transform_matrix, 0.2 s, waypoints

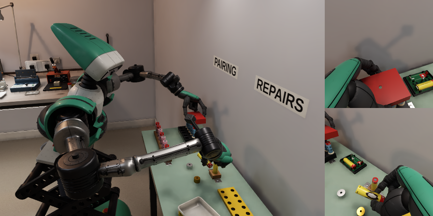R 559 -298 900, -21 42 -89, 88 47 1, 5, tips 16 33 124, 16 60 125, 7 45 63, -10 43 56, -22 42 51. L 576 60 909, 8 -53 -85, -99 -14 -1, 66, tips 15 -7 125, 23 -88 125, 6 -88 125, -10 -43 56, -22 -42 51. Base. Camera 368 -998 1402, 5 92 -39, 100 -5 -1
right matrix: -0.420 0.883 -0.209 0.559 0.779 0.469 0.416 -0.298 0.465 0.012 -0.885 0.900; gripper: 0.005; thumb: 0.016 0.033 0.124; index: 0.016 0.060 0.125; middle: 0.007 0.045 0.063; ring: -0.010 0.043 0.056; little: -0.022 0.042 0.051
left matrix: 0.109 -0.991 0.082 0.576 -0.838 -0.136 -0.528 0.060 0.535 -0.011 -0.845 0.909; gripper: 0.066; thumb: 0.015 -0.007 0.125; index: 0.023 -0.088 0.125; middle: 0.006 -0.088 0.125; ring: -0.010 -0.043 0.056; little: -0.022 -0.042 0.051
base: 0.000 0.000 0.000

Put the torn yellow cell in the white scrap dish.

right matrix: -0.540 0.809 -0.232 0.542 0.731 0.588 0.346 -0.341 0.416 0.018 -0.909 0.893; gripper: 0.000; thumb: 0.018 0.051 0.117; index: 0.019 0.042 0.118; ring: -0.010 0.043 0.055; little: -0.021 0.041 0.051
left matrix: 0.110 -0.991 0.082 0.576 -0.838 -0.137 -0.528 0.060 0.535 -0.011 -0.845 0.909; gripper: 0.051; thumb: 0.016 -0.026 0.123; index: 0.023 -0.078 0.125; middle: 0.007 -0.079 0.124; little: -0.021 -0.042 0.050
